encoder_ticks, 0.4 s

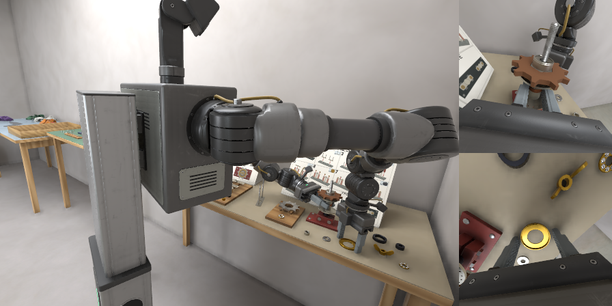R joints 94 36 -123 93 -59 2 -13, 534 -317 13, 0 0 -100, -35 -94 0, 67. L joints 69 -2 -116 51 19 33 -98, 589 -197 82, 0 -98 -18, -100 0 0, 24. Torso joints 774. Base. Camera -195 -588 488, 58 77 -27, 80 -59 5
3119,2457,649,3102,1371,2071,1894,67,2834,2027,729,2623,2268,2418,931,24,774,0,0,2048

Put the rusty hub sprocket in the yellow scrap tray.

3188,2474,668,3150,1316,2106,1919,67,2829,2024,729,2614,2269,2422,929,12,777,0,0,2048
